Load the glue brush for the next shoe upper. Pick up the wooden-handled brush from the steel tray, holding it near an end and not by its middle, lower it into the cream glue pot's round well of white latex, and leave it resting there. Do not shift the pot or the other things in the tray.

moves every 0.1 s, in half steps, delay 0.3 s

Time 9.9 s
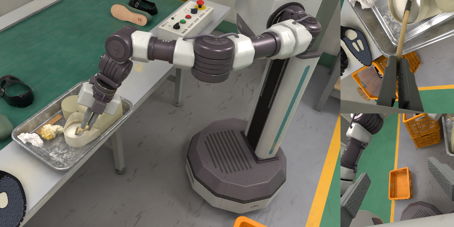C546 R530609483490553416409529529104e507586593 L443683402455585474588548505007e533613406

hold
hold
L505496501500500500540
L514478508500500500540
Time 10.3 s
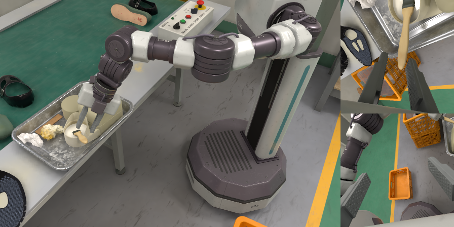C546 R530609483490553416409529529104e507586593 L443683402455586474588548505031e533613406

L527454514502502499540e512464493
L542426519506504499540e527438483
L556412520511504498540e541426475
L564410520517508497540e552424471
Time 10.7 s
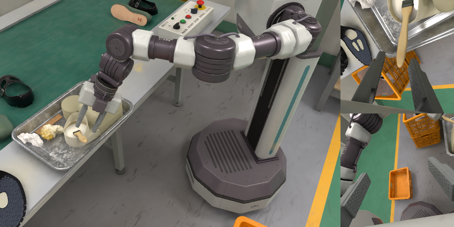C546 R530609483490553416409529529104e507586593 L445681403455586474588547505044e533612405

L563418516523510495538e559428469
L555434509523510495500e554442474
L542450507519508496500e540464481
L525474506511506495500e521482492
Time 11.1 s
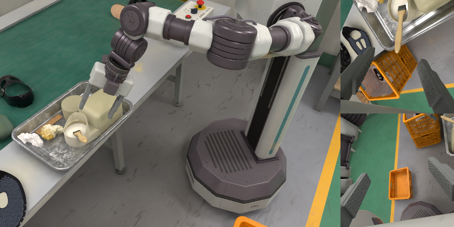C546 R530609483490553416409529529104e507586593 L455665407455588483589546505080e541599400

L510488505e504494500
L504498502502500499500e497502502
hold
hold
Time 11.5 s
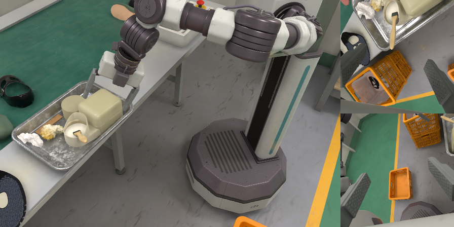C546 R530608483490553416409529529104e507586593 L462656408457590495590543506104e550590395

hold
hold
hold
hold
